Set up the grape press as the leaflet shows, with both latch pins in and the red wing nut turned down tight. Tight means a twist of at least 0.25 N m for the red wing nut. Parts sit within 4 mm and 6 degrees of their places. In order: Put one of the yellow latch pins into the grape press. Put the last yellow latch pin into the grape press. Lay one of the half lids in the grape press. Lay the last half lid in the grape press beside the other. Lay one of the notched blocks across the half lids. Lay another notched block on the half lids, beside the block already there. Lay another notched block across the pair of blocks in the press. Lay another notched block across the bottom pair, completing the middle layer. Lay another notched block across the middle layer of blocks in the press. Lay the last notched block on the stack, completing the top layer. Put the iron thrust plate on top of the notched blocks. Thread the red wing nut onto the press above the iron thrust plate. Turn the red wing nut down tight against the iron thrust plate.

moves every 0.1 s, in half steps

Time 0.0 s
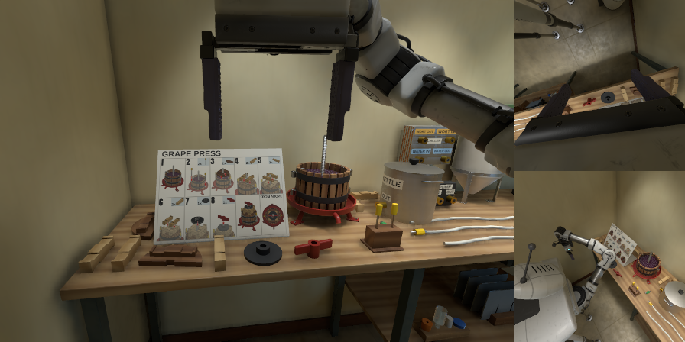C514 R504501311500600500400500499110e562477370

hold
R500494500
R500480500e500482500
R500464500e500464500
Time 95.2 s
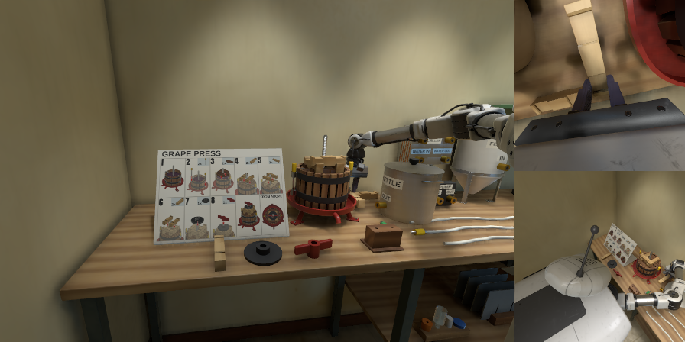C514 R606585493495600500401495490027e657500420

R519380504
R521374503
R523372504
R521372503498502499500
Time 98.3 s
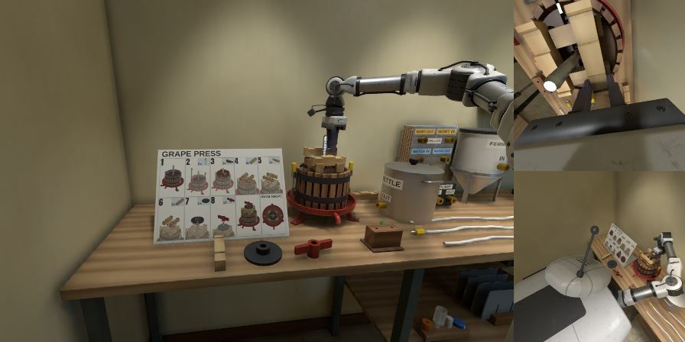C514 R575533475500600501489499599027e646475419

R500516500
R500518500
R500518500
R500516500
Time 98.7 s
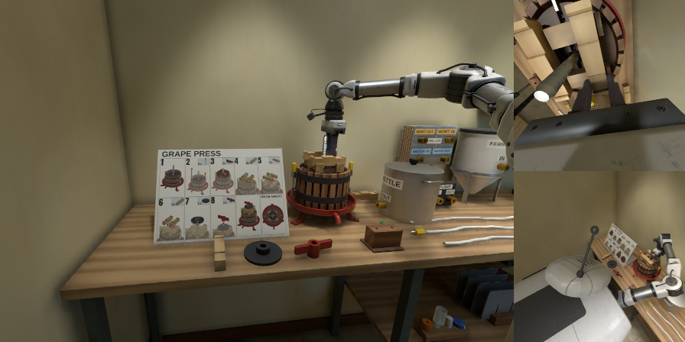C514 R575537475501600502489499599027e646476420

R500510500
hold
hold
R500504500500500500511
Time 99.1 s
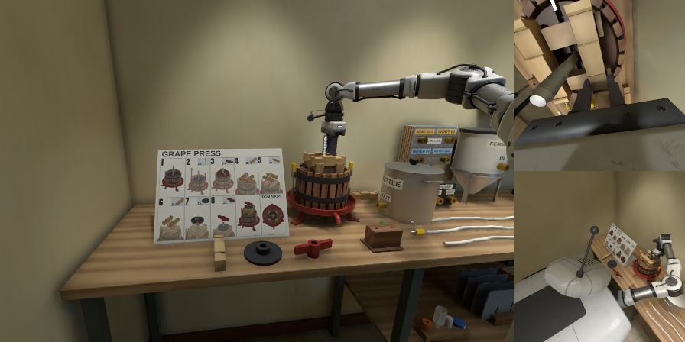C514 R575538475501600502489498599027e646476420

hold
hold
hold
hold
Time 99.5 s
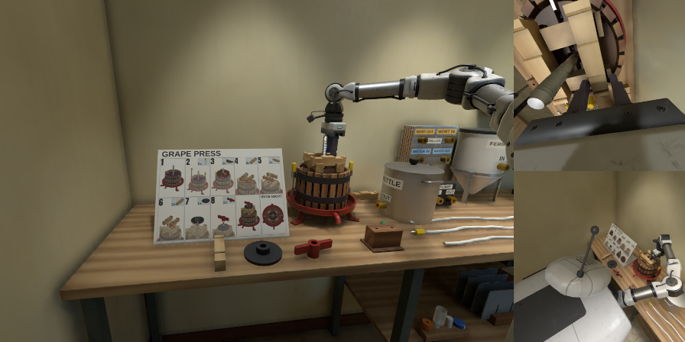C514 R575538475501600502489498599038e646477420

R500498500
R500486500
R500466500
R505444499499512502511
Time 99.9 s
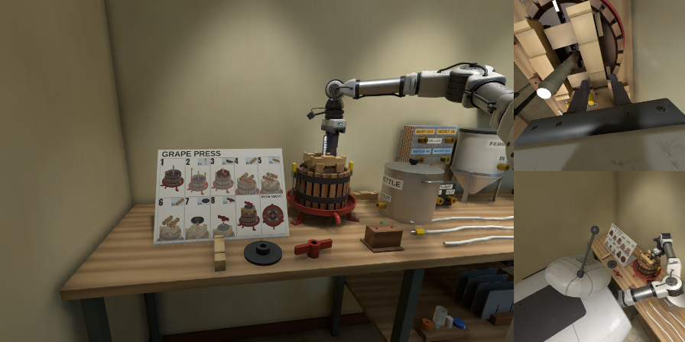C514 R575534475501600502490498599038e646475420

R514430499498530503500e511484490
R530426504498552508500e523490488
R540426507497572510500e529482482
R547436511497586510500e532488482
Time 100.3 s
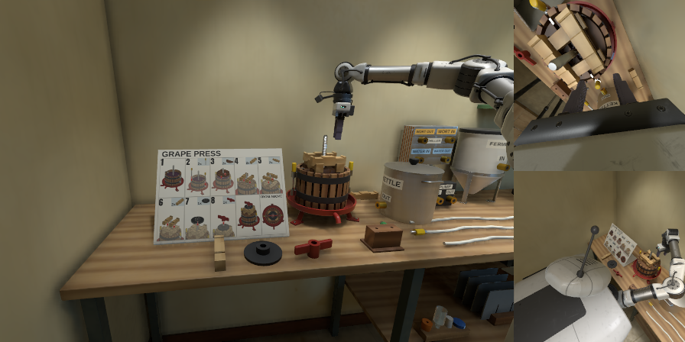C514 R581519476496600501529500596049e650472417

R547450518498592511500e535498484
R549476524500592512500
R549498531503592511500
R549524538506592510500e539522488
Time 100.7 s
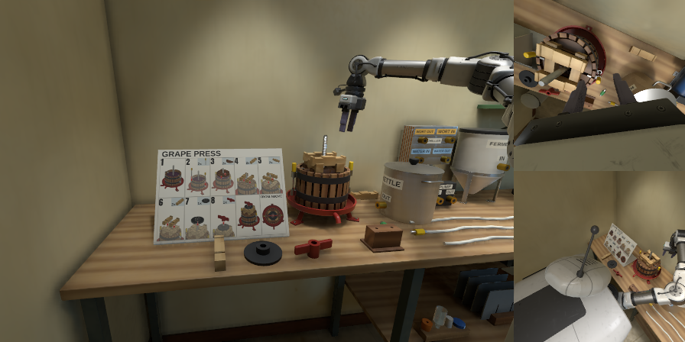C514 R591515481491599506581504559049e657471413

R548548545507592511500e538536495
R548570549508592510500e534536494
R548582549509592508500
R544590544510592506500
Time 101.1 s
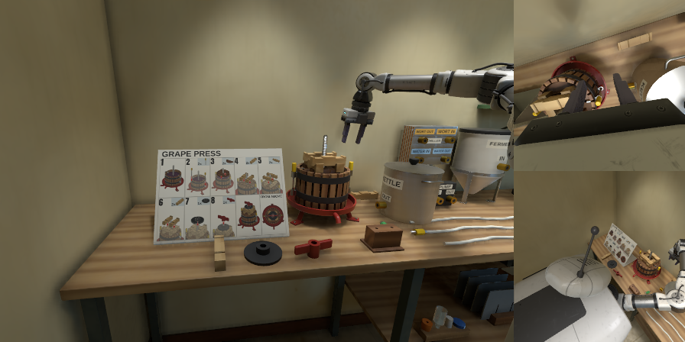C514 R600529490492598518600508500049e664477412

R539594539511592504500
R537598536512592503500
R536598530512592500500
R534602525513592498500
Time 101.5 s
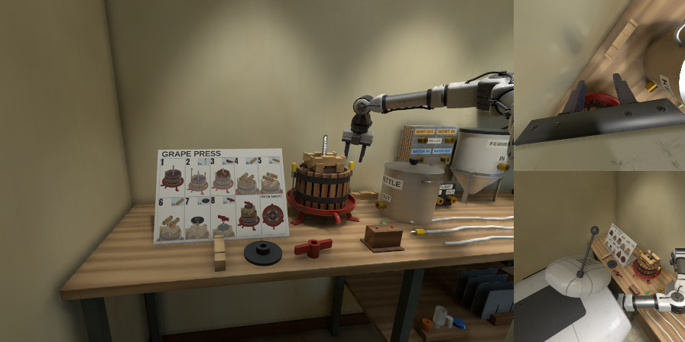C514 R608549497506596526580511441049e664481413

R533604522511592497500
R531602518510590494500
R528598516509588493500
R523584511509574493500
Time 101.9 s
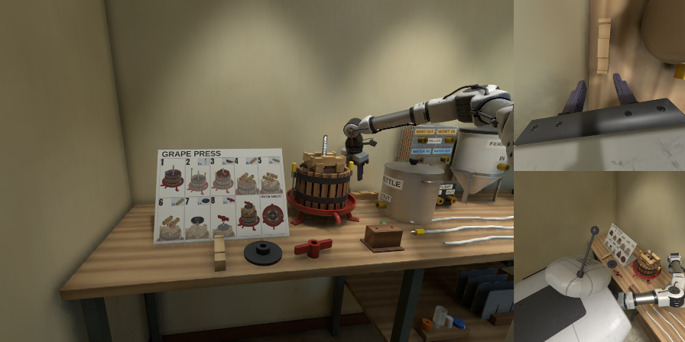C514 R614570500526594523532514406049e656489420

R518562508506556494500
R511536504505534496500
hold
hold
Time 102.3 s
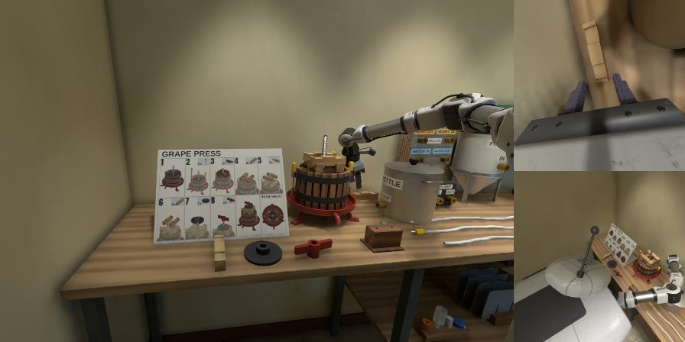C514 R616576501533593519512516402049e650494423

hold
R500500500
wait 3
R504516500499500502500
R508534502
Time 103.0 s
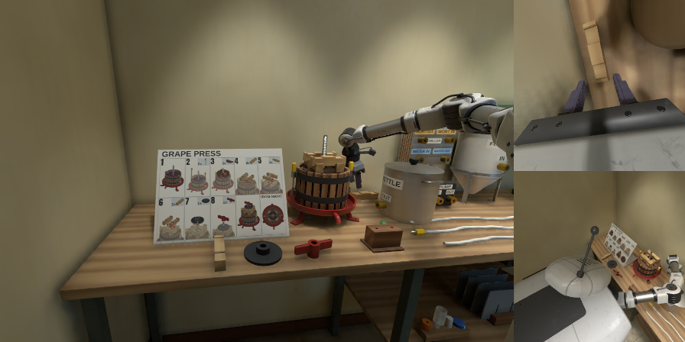C514 R616577501532593519513516402049e651495423

R513550505497500501500
R512550507
R514546508
R512536507
